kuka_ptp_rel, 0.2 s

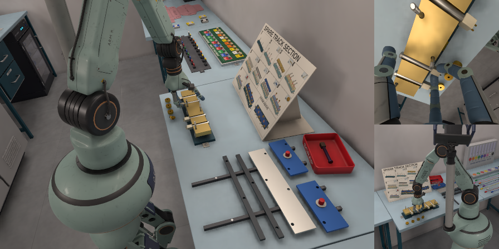R joints -48 25 127 -13 23 -120, 256 284 54, 2 0 -100, -100 1 -2, 62, tips 0 -92 142, 13 1 144, -13 1 144. Torso joints 308. Base. Camera 179 -620 677, 7 77 -63, 97 -20 -13

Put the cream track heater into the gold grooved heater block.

PTP_REL {A1 0.00, A2 0.19, A3 0.01, A4 -0.11, A5 -0.19, A6 0.12}
GRIP(47.0)
